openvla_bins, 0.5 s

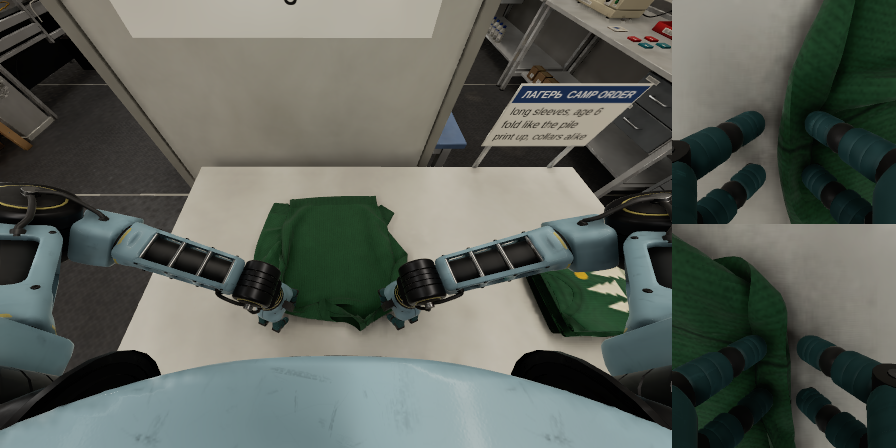R 152 221 588, 0 53 85, 38 78 -49, 17, tips 19 -18 131, 19 15 131, -19 15 131, -19 -15 131. L -140 224 586, 0 53 85, 37 -79 50, 23, tips 19 20 131, 19 -19 131, -19 -19 131, -19 19 131. Base. Head 0 57. Camera 637, 0 -54 -84

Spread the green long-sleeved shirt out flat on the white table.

130 134 125 128 128 128 74 128 127 128 128 130 127 128 130 128 128 127 128 125 134 125 127 128 128 76 128 131 128 128 125 128 128 124 128 128 130 128 128 128 128 128 128
